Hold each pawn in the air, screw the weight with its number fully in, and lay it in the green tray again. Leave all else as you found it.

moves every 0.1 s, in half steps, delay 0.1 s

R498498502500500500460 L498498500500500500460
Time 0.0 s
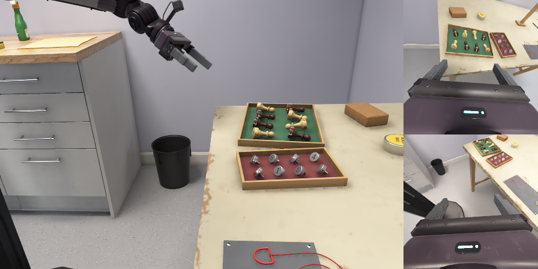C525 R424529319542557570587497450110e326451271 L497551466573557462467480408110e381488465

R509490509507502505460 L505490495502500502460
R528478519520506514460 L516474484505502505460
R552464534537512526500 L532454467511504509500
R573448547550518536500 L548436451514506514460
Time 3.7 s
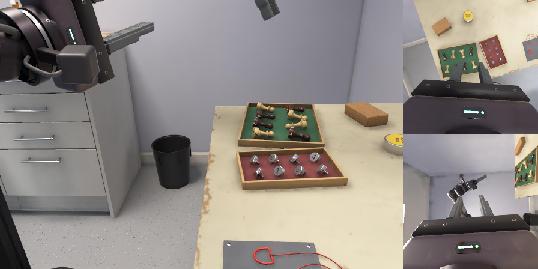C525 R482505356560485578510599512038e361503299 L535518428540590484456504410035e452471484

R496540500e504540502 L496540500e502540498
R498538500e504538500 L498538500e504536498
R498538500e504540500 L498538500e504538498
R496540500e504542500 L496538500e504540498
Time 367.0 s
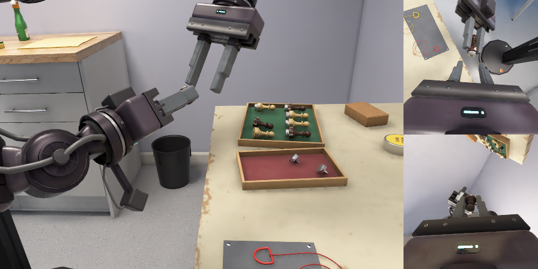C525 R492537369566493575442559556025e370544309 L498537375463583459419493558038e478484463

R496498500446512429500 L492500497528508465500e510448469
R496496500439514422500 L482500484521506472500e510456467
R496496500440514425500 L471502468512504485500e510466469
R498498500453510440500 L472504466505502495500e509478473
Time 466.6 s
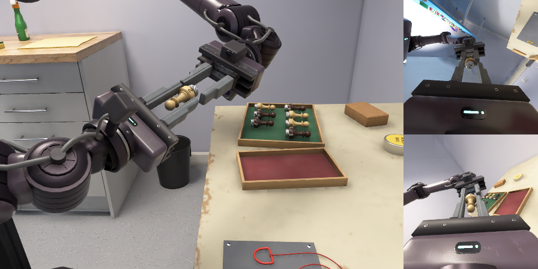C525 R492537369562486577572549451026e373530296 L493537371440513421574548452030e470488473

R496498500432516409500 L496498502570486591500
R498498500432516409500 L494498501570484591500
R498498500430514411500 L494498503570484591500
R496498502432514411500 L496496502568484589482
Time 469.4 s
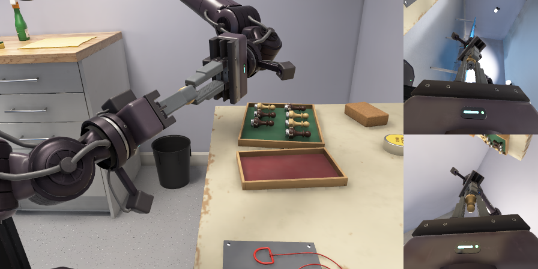C525 R492537369561490578433545558026e372542309 L493537371439513421487401494019e471488473

R498496504570484589500 L494498501430514409500
R498496502570486589500 L494498501432514408500
R498496502570486589500 L494498501432514408500
R498496502570486589500 L494498501432514409500
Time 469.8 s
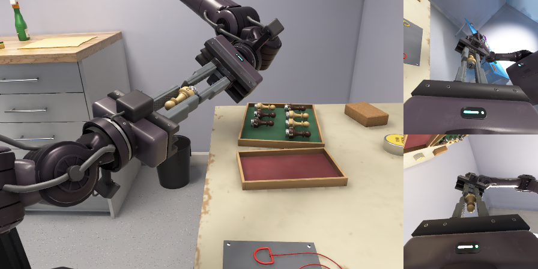C525 R492537369559489580424461552026e374545316 L493537370440513421431442543019e471488472

R498496502570486589500 L494498501432516409500
R498496502568486587500 L494498501432514409500
R498498502547488560500 L494498503451510436500
R498498504519494524500 L494498503481504474500
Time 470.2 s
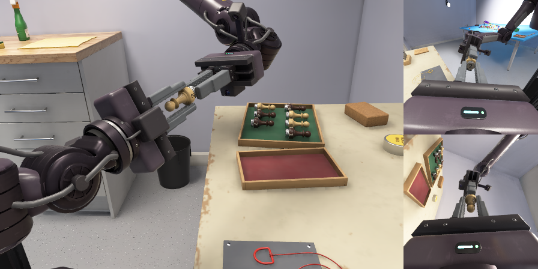C525 R492537369559487580467406510026e377546324 L493537370440513421424521562019e471488472

hold
R496496502
R496496502500500498500 L492496501500500500512
hold
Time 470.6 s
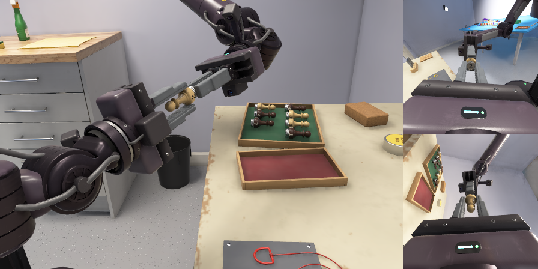C525 R492537369558487580472404505026e377546325 L493537370440513421426528561019e471487472

R498496502
hold
L494496501502500500500
R498498500477506471500 L496496504521496527500
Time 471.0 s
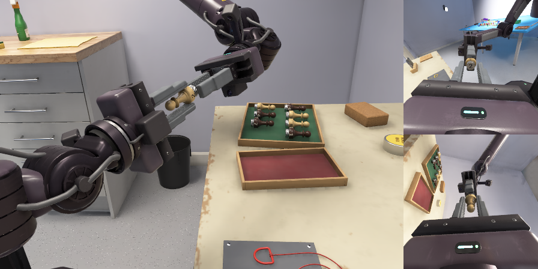C525 R492537369558486580472404504026e377546326 L493537370440513421426528561031e471487472

R496498500449512434500 L495496505549488564500
R496498500433514416500 L496496504567486584500
R496498500430514411500 L496496502570486591500
R496498500430514409500 L494496503570484591500
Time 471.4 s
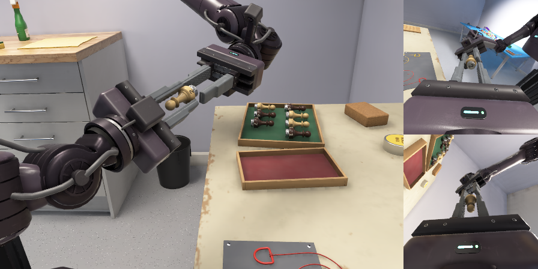C525 R492537369559488580433438540026e376546321 L493537370439513422423467554031e471488472

R496498500430514411500 L494496503570484589500
R496496500430514411500 L494496503568484589500
R496498500430514409500 L496498504568484591500
R496498500432514409500 L496498502570484591500
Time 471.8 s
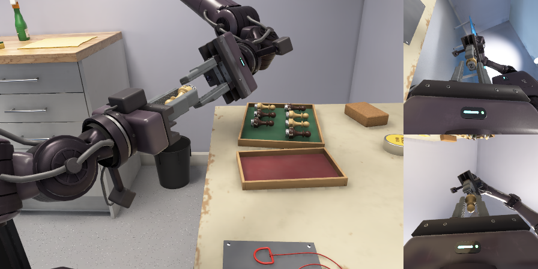C525 R492537369560491579423520560026e373543313 L493537371440513421465407511031e471487473

R498498500432516411500 L494496501570484591500
R496498502430516411500 L494496501570484591500
R496498502430516409500 L496496504568486591500
R496498500432514409500 L496498504568486591500
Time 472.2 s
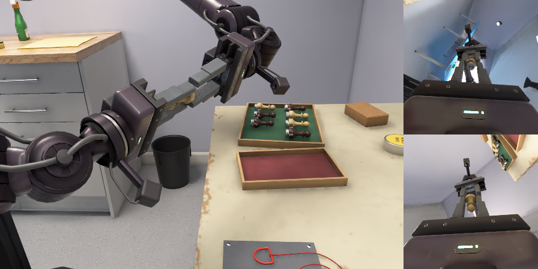C525 R492537369563490577469588536026e371540305 L493537371440513421534415460031e471487473

R498498500432514409500 L494498501570484589500
R498498500430516409500 L494496501570484589500
R496500500430516409500 L494496503568486591500
R496498500432514409500 L494496501568486591500
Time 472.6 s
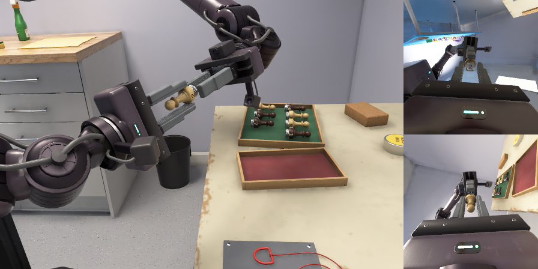C525 R492537369563487576537592485026e371535300 L493537371440513421577484438031e471488473

R498498500432514411500 L496498502570484591500
R498498500432516411500 L496498502570484591500
R496498500432516409500 L496496502570486591500
R496498500430514409500 L494496503570486591500
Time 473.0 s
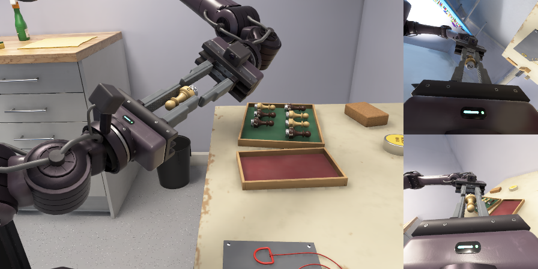C525 R492537369562484577577530444026e373529296 L493537371440513421565566461031e471488473

R498498500430514409500 L494496503568484589500
R498498500430516409500 L496498502568484589500
R496496502432514411500 L496498502568486589482
R496496502453510438500 L494498501549490564500
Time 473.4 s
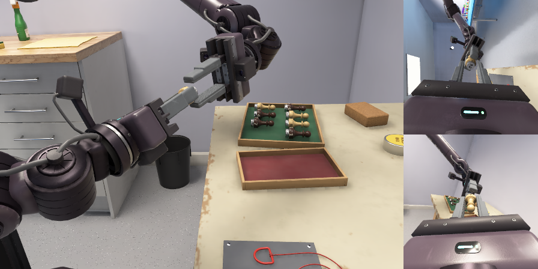C525 R492537369560484578561445442026e378522294 L493537371440513421506599512031e471488473

R498498500481504474500 L494496501519494526500
hold
R496498502
hold
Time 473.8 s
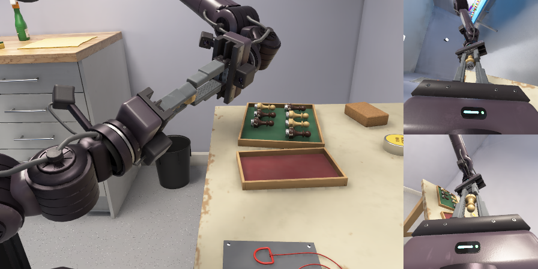C525 R492537369559484579546426451026e380518293 L493537371440513421485595527019e470488473

R496496500502500502500 L496498502
R496496500523496529500 L496498502479506471500
R496496502551490564500 L496498502451512434500
R496498502565486582500 L494498499435514416500
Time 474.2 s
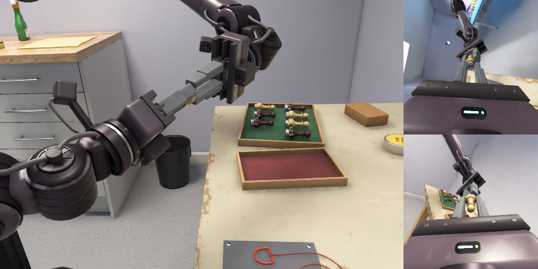C525 R492537369560484578558442443026e379519293 L493537371439513422501599515018e471488473

R496498502570484587500 L494498499432514409500
R496498502570484589500 L494498499430514407500
R496498504570484591500 L494498501430514409500
R496498504568484591500 L494498499432514409500
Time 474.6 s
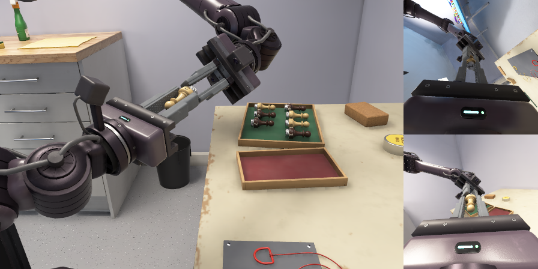C525 R492537369562484577578524442026e375527295 L493537371439513421561570464018e471488473

R498498502568486589500 L494496499432514408500
R498498502568486589500 L494496499432514409500
R498498502570486591500 L496496500430514409500
R498500502570486591500 L494498499430514409500
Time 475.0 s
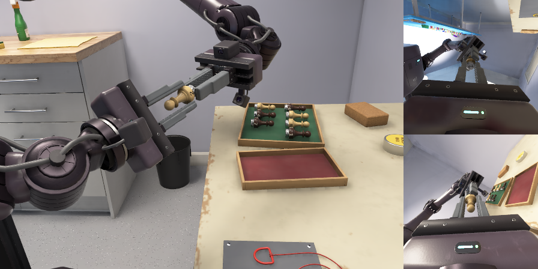C525 R492537369563487576541589482026e372533298 L493537370439513421578491438018e471488473

R498498502570486589500 L494498499430514409500
R498498502568486589500 L494498501430514407500
R498498502568484589500 L494498501432514408500
R498496502570484589500 L494496501432514409500
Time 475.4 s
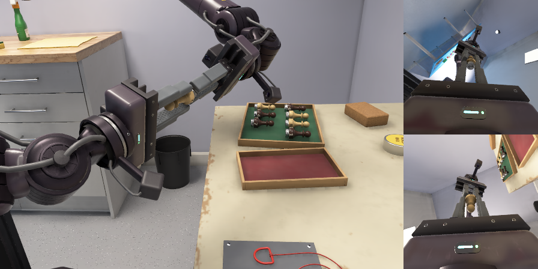C525 R492537369563490577473590533026e371539304 L493537370440513421538418458018e471488473

R498496502570486591500 L494498501432516409500
R498496502570486591500 L494498501432516409500
R498496502570484589500 L494498501432514409500
R498496502570484587500 L494498503432514408500
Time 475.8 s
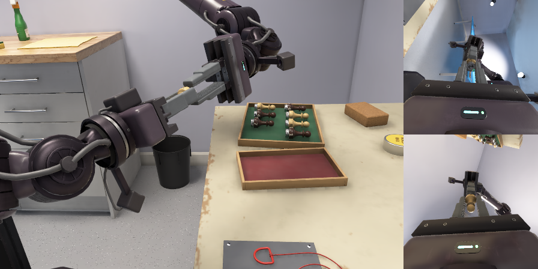C525 R492537369561491579425525561026e372543311 L493537370440512421471405508018e471488472

R496496502570484589500 L492498503432514408500
R496496502568484589500 L492498503432516409500
R498496502568486589500 L494498503432516409500
R498496502570486589500 L494498503432514409500e500508502
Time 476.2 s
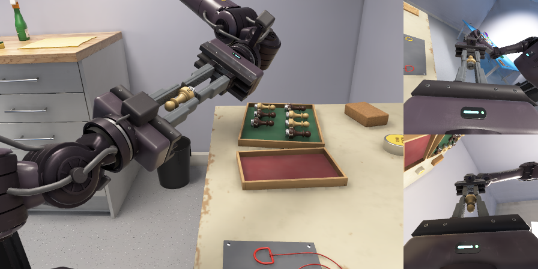C525 R492537369558490581430442543026e376545318 L493537370440513421424461552018e471487472

R498496502570486587500 L494498503432514409500
R498494502549490560500e510496515 L494498501448512429500
R496496502519496524500 L494498501479504471500
hold
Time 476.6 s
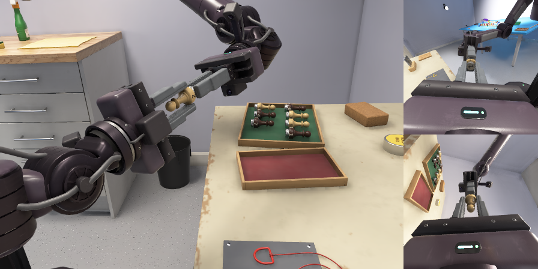C525 R492537369558487581471404505026e378546324 L493537370439513421426527561018e471488472

hold
L494498501500500500512
hold
hold
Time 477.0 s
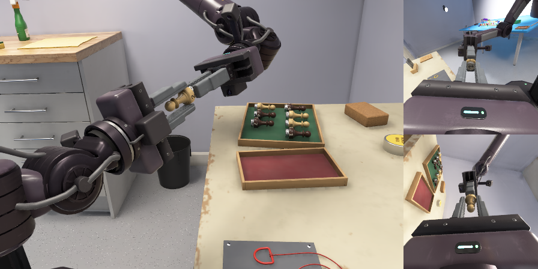C525 R492537369558487581471404505026e377546324 L493537370439512421426529561018e471488472

hold
hold
hold
L496498504502500500500
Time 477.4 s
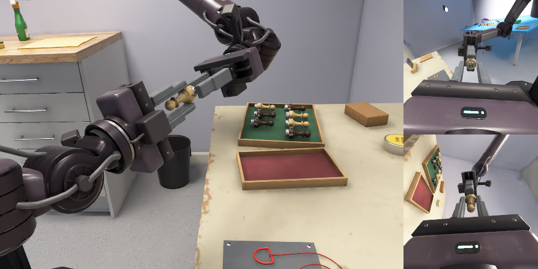C525 R492537369558487581471404505026e377546324 L493537370440513421426528561030e471488472

R498498500479504473500 L496498504523496527500
R498498500451510436500 L496496504551488564500
R496498498436514414500 L496496504565484584500
R496498498430514409500 L496496504568484589500
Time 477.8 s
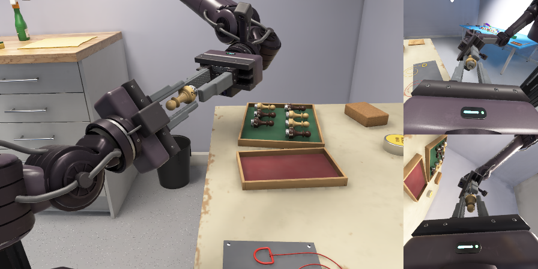C525 R492537369557488581444422528026e377545322 L493537370440513421420488559030e471488472

R496498500430516409500 L494496501568486591500
R496498502430516411500 L494496501568486591500
R496498502430516411500 L496498504570484591500
R496496500430514409500 L496498504570484591500
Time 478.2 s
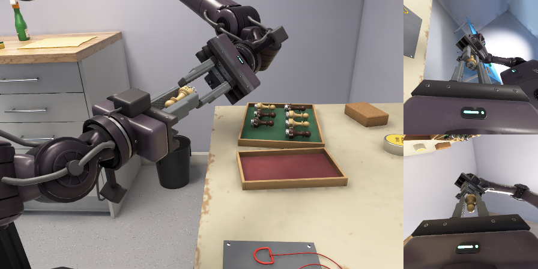C525 R492537369560491580420498560026e374544314 L493537370439513422451417524030e471488472

R496498500432514409500 L494496501570484591500
R496498500432514411500 L496496502570484589500
R496498500430516411500 L496498502568486589500
R498498500430516409500 L494498501568486591500
